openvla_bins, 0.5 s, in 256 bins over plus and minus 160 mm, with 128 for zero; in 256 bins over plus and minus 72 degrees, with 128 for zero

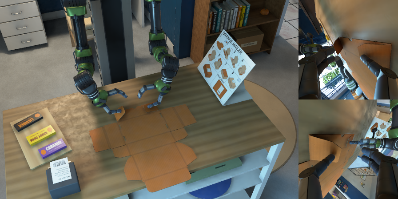R -143 18 1645, 84 20 50, 31 -94 -16, 66, tips 0 -42 145, 12 41 147, -12 41 147. L -21 6 1698, -77 63 9, 61 69 39, 63, tips 0 39 145, 12 -41 147, -12 -41 147. Base. Camera 1241, -2 -72 -70

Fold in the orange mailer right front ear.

137 144 148 128 128 128 131 128 128 128 128 128 128 128 128 128 128 128 128 128 128 128 199 128 128 128 128 128 128 128 128 128 128 128 128
